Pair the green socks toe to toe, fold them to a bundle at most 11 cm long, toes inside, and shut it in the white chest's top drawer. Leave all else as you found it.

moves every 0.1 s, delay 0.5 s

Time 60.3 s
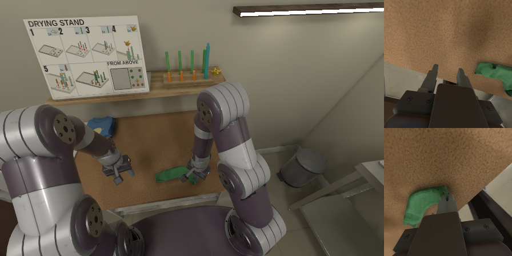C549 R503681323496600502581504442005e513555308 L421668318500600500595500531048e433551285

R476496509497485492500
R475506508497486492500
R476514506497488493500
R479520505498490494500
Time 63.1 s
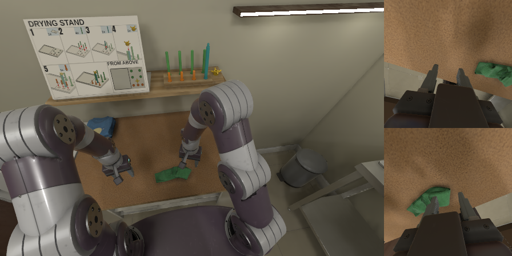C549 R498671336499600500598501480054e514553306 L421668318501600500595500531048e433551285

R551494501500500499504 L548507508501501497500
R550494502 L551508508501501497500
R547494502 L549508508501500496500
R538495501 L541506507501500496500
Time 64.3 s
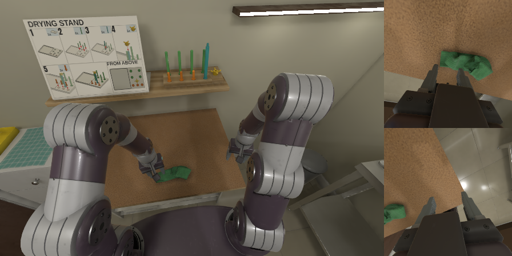C549 R551665338499600500598501480065e544547303 L455674324506600502595494530048e448554292

L499517502
L499523501
L499524501
L499521501
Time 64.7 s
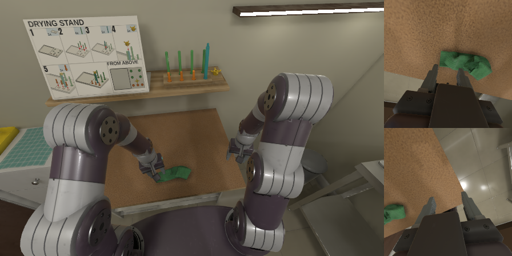C549 R551665338500600500598501480065e545547303 L455674324507600502595493530048e448554292

L500517500
L500512499
L500508499501501499487
L502504500
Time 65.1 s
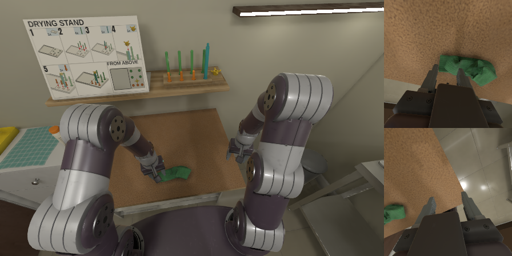C549 R551665338500600500598500480065e545547303 L455682325507600502595493530048e449559297

L504504501501500498475
L506504502501500496500
L508504502501500494463
L509505502501500492500
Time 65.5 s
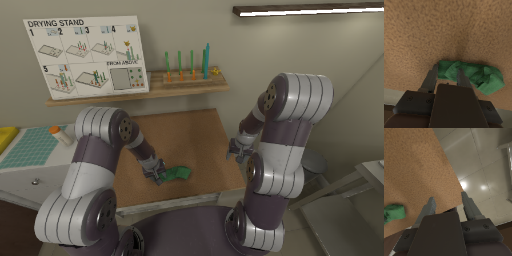C549 R551665338500600500598501480065e545547303 L455689325507600502595493530048e449565302

L508504502502500491481
L507504502502500493500
L507504502501500496500
hold
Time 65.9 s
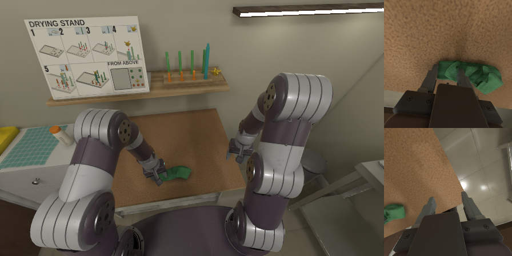C549 R551665338500600500598500480065e545547304 L456689326509599504595490530034e449565301

L504502500
L505497500498501503500
R500499500 L507491500497501507500
L510483501496500510500
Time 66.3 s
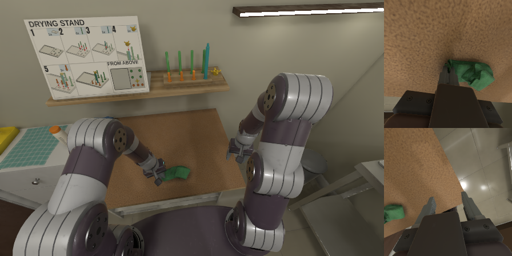C549 R551665338500600500598500480065e545547304 L459689327519598506593480530005e447568297

L512479502496500512500
L508486501497500508500
hold
hold
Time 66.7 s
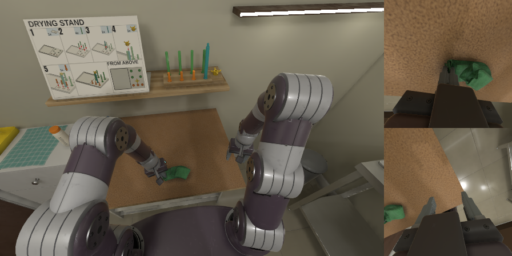C549 R551665338500600500598500480065e545547303 L460688327516599505594483529005e448567297

hold
hold
L500499500500500501500
R500499499500498500503 L503496500500500502500
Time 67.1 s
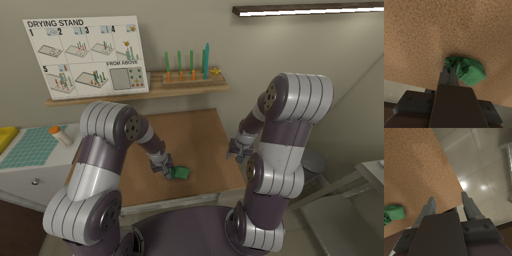C549 R551665338500600500598501480065e544547303 L463682328504600501595496530005e455560299

R500499500500493499500 L509490502500501503500
R500499500500489499503 L516485504499502505500
R501500501500485500500 L521483505498502507500
R501500501500483500500 L524485506497503509500
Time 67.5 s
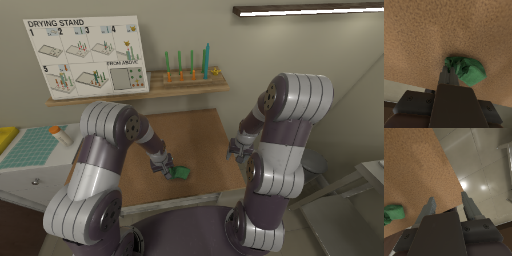C549 R551665338500600500598500480065e545547303 L464682328504600501595496530005e455560300

R501499501500482500500 L527489507496505512500
R501499501500482500504 L527497506496505514500
R501499501500482500500 L525505505497504513500
R501499501500482500500 L522512504498504511500
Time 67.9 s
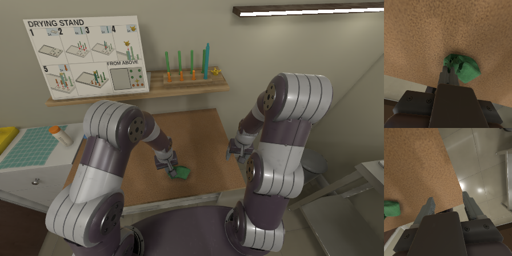C549 R551665338500600500600500492069e544547303 L469677330498600500596502528005e459559298

R501499501500482500500 L518517503498503508500
R500499501500482500504 L514517502499502506500
R500499501501482500500 L509514501499501504500
R500499501501482499500 L506508500500501502510
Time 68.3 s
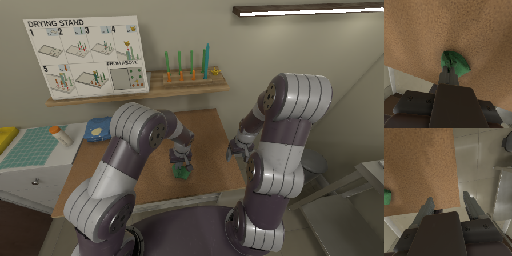C549 R552665339500600500598500519073e545548304 L480674333480598495595521521005e470561298

R501499501500482499500 L504501500500500501500
R500499501500482500504 L505498500500500500507
R501499501500482500500 L509497500
R501499501500482500500 L514498501500500500504
